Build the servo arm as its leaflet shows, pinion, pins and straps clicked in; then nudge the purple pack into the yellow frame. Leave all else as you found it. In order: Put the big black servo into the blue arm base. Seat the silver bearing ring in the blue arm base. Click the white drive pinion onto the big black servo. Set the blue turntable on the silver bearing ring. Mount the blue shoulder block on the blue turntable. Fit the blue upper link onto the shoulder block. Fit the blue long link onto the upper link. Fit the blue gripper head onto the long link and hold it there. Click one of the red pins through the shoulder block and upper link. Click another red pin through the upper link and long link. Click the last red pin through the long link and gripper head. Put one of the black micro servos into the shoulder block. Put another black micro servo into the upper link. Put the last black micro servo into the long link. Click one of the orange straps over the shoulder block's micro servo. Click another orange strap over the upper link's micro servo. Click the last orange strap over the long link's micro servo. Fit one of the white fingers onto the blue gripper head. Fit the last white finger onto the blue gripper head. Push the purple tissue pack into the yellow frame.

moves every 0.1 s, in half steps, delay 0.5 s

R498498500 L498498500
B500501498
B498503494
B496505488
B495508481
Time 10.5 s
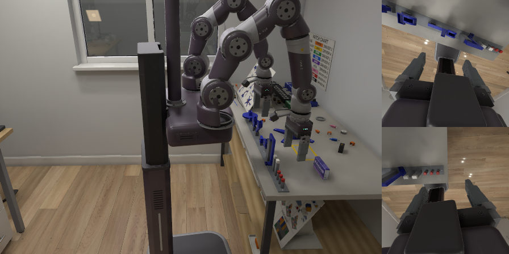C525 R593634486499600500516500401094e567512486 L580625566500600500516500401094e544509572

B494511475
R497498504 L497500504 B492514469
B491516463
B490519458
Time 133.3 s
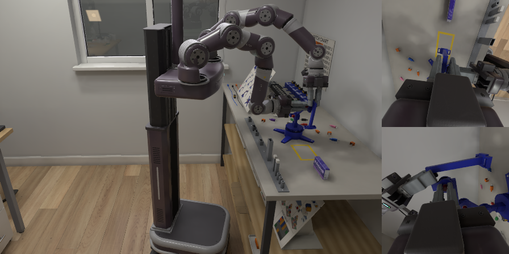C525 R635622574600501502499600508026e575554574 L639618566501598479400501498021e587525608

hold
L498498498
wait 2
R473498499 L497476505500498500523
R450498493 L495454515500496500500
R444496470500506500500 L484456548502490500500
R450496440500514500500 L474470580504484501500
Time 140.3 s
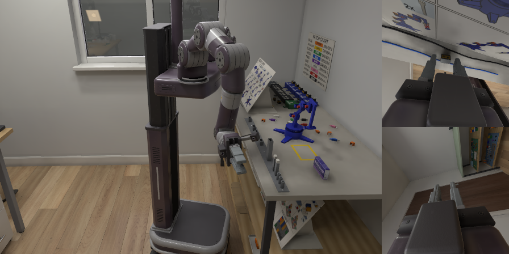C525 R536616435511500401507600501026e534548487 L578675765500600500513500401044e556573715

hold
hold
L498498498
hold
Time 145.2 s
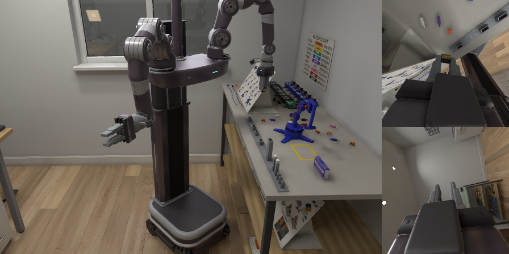C525 R422616483449500414506600497026e450548527 L606631665497600503423500436023e588507661

B488516458
B485521448
B483524440
B481526433
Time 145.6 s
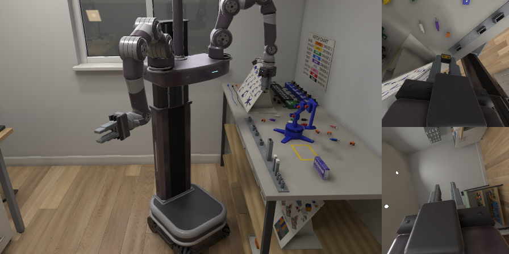C525 R416616487445501416506600497026e446548531 L608631662497600503421500439023e589507659

B480528428
B480530425
B480530426
B480528428
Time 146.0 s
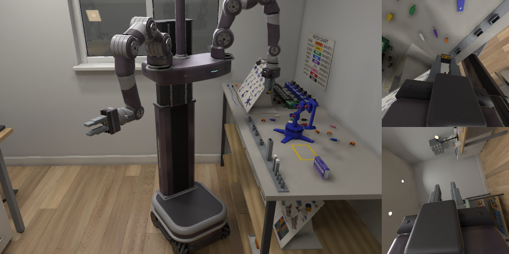C525 R401616505436501423506600496026e437548544 L612631656498600504414500449023e593507656

B482526432
B484524439
B485521448
B488516458
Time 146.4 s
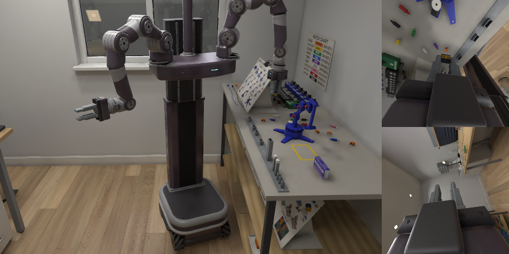C525 R379616543421501439505600495026e423548573 L618631645499600504405500468023e599507648

B492511470
B495507482
hold
hold
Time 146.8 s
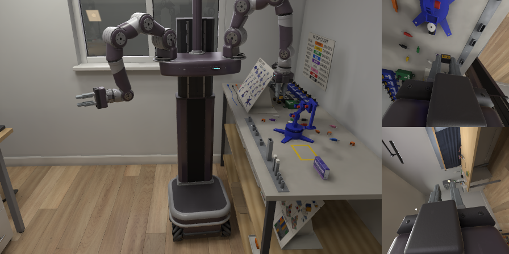C525 R367616582410500457503600494026e415548602 L621631632499600504401500489023e604507639

L517510489 B500500500
L539524478
L556536471500498500500
L562542467
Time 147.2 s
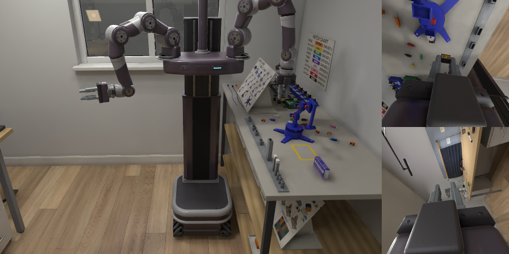C525 R364616602406500466503600494026e414548617 L622631626500600504400500499023e605507635

L545542476
L523536489
L506518498
L500504502
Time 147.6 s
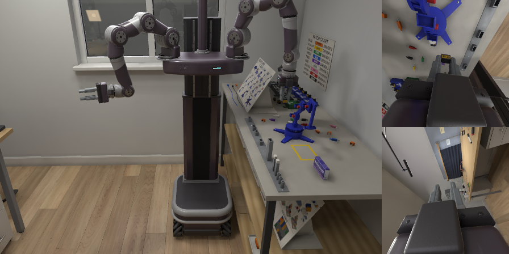C525 R363616602406501466503600494026e414548617 L627635623499600505400499499023e611513631

hold
hold
hold
hold
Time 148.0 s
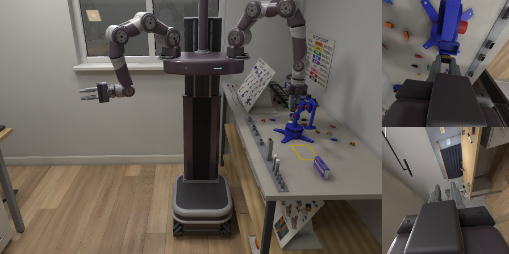C525 R364616602406500466503600494026e414548617 L635643618499600505400499498023e616520629

L500500502
L502504502500498502500
L502508502
L502510502
L500510502
L500510502
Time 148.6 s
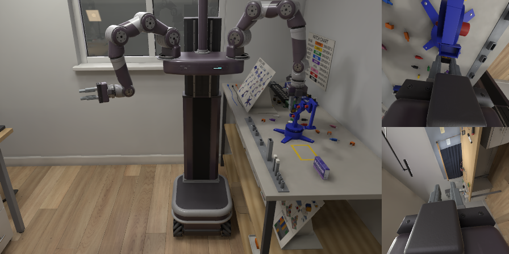C525 R364616602406500466503600494026e414548617 L635643618500600504400500498023e616521629

L500510502
L500512502
L500512502
L500508500
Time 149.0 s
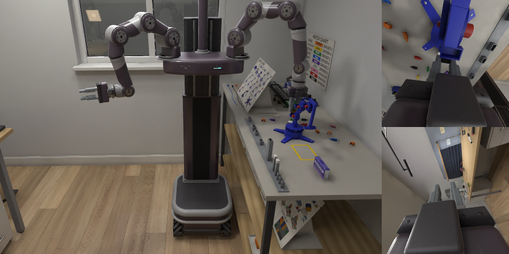C525 R364616602406500466503600494026e414548617 L636646618499600504400499497023e617523628

hold
hold
L500500502500500500511
hold
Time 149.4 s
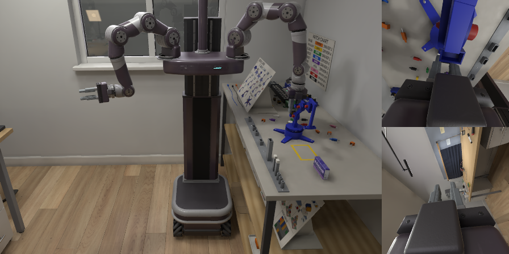C525 R364616602406501466503600494026e414548617 L636648618499600504400499497023e618525628

hold
hold
hold
hold
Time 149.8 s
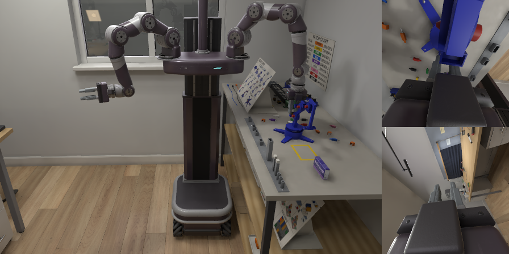C525 R364616602406501466503600494026e414548617 L636649618499600504400499497023e618525628

hold
hold
L500500502
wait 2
L500478502500492500510
L502460502500482500500
L505464512502466498500
L507478524502452498500
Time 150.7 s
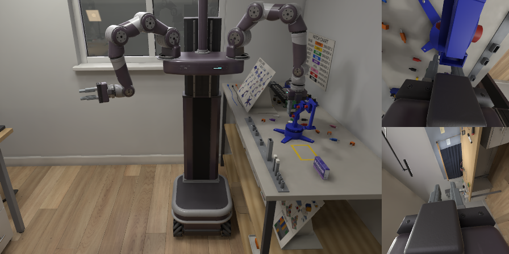C525 R364616602406501466503600494026e414548617 L636649618499600505400499497034e618525628

L508492532502448498500
L510500537502446498500
L510502537502446498500
L510502537502446498500
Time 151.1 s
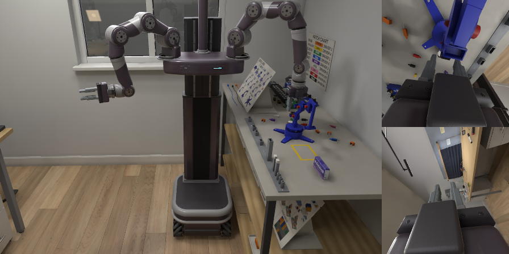C525 R364616602406501466503600494026e414548617 L636643619499600505402500482044e616520629

L510502537502446498500
L508502536502446498500
L508502538504446498500
L510502539504446498500
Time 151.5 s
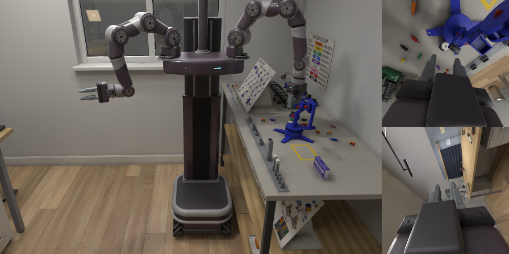C525 R364616602406500466503600494026e414548617 L638642626498600505414501448044e617520633

L508502536504446498500
L508502536504446498500
L510502537502446498500
L510500537502448496500
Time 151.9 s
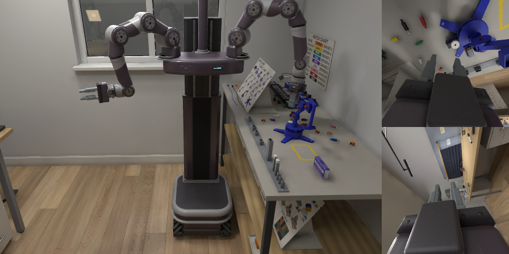C525 R364616602406500466503600494026e414548617 L640643634497600506443503418044e620520639

L508500536504448496500
L508500536504446498500
L510498537504446498500
L510498537504446498500
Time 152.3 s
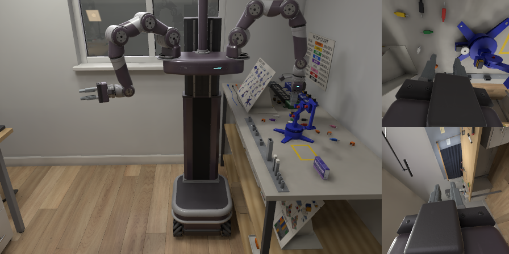C525 R364616602406500466503600494026e414548617 L642644643495600506488506401044e622521646

L510498537504446498500
L510500537504446498500
L508500536504446498500
L508498536504448498500
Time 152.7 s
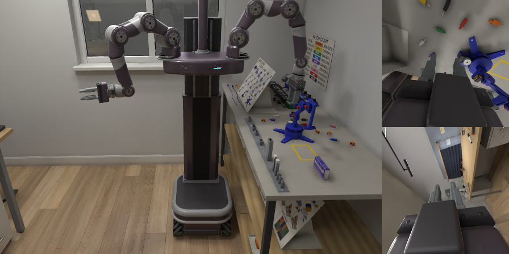C525 R364616602406500466503600494026e414548617 L644644650494600506524508403044e623522650

L510498537506448498500
L508498536506446498500
L510498537504446498500
L510498537504446498500
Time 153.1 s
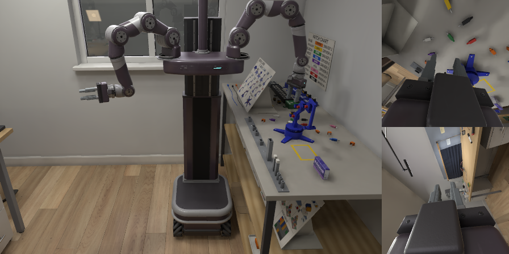C525 R364616602406500466503600494026e414548617 L646644659492600506566510426044e624523658

L508498534506446498500
L510496535506446498500
L510496537506448498500
L510498537506448498500
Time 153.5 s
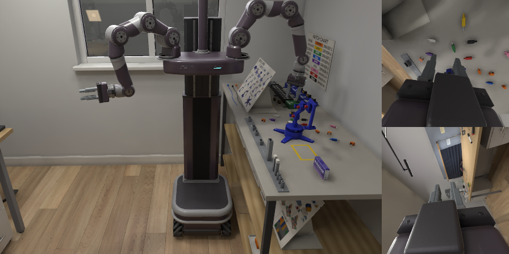C525 R364616602406500466503600494026e414548617 L648644667491599506591511459044e625524663

L508498534506446498500
L508498534506446498500
L508498536506446498500
L510498537506446498500
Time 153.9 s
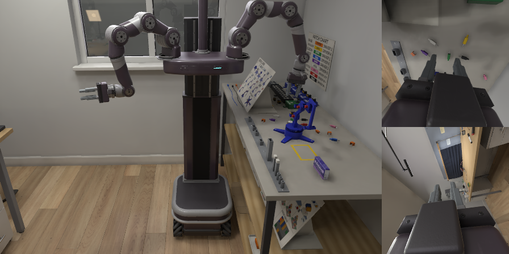C525 R364616602406500466503600494026e414548617 L650643674489599505599511496044e625524667

L510498537506448498500
L510498537506448498500
L508498534506446498500
L508498534506446500500
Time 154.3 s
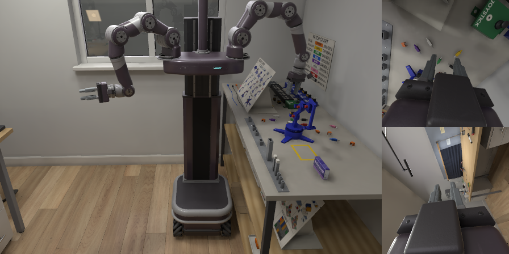C525 R364616602406500466503600494026e414548617 L652643682488599505592509537044e625526673

L510498535506446500500
L510498535506446498500
L508498534506448498500
L508498534506450500500
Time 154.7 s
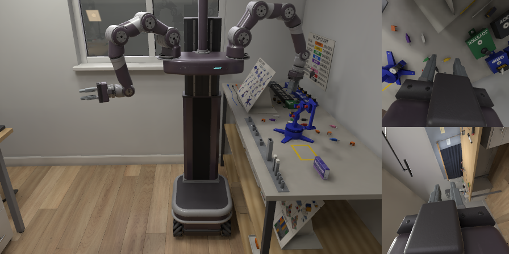C525 R364616602406500466503600494026e414548617 L655643692487599503565506575044e626528679

L507498526506460500500
L505498518504472500500
L503498510502486500500
hold
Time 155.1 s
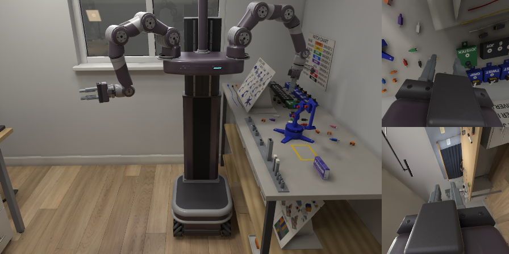C525 R364616602406500466503600494026e414548617 L657643699486599501529503596044e626530684

hold
hold
hold
hold
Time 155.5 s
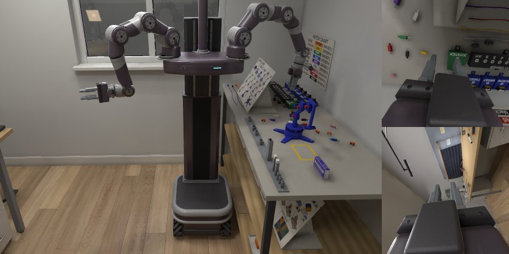C525 R364616602406500466503600494026e414548617 L658643704486599500506500600044e626532687

L498500496
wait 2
L500498500
hold
B499500500
B492499500
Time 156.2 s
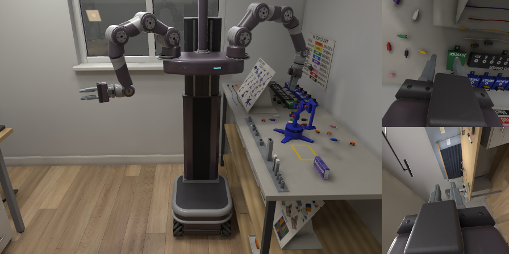C525 R364616602406500466503600494026e414548617 L658643704486599501506500600044e626531687

B479498500
B465496500
B454495499
B447494499
B443494500
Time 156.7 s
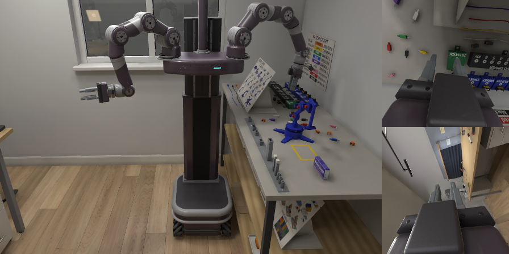C525 R364616602406501466503600494026e414548618 L658642704486599501506500600044e626531688

B444494500
B451494499
B461495499
B473497500
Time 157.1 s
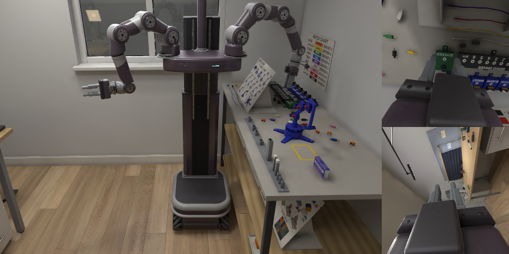C525 R362616619406500466503600494026e412548631 L656643721486599501507500600044e625532701

B487499500
hold
hold
hold
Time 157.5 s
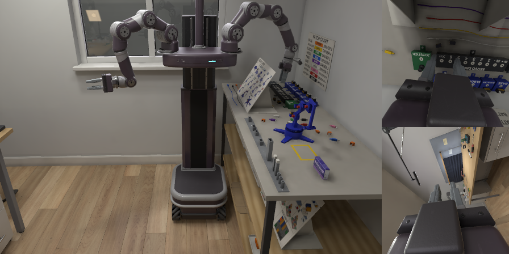C525 R359616646406500466503600493026e409548659 L653643746486599500507501600044e622531729

hold
hold
hold
hold
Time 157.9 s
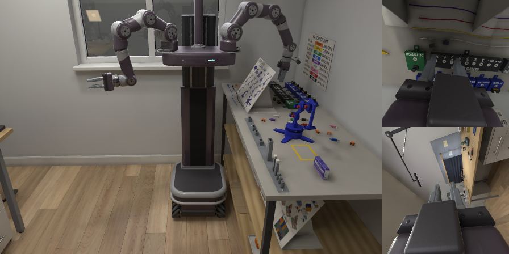C525 R359616648406500466503600494026e409548662 L653642748486599501507500600044e621531732

hold
L502482494
L504470492500498498500
L500492494
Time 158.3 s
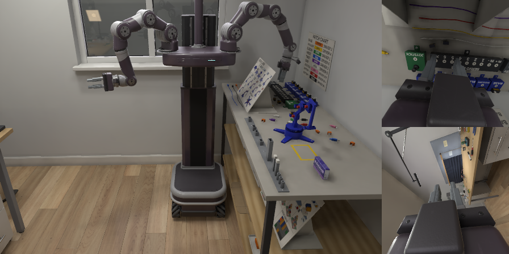C525 R359616648406500466503600493026e409548663 L653643749486599501507500600044e621531732

L494520498
L496522500
hold
hold
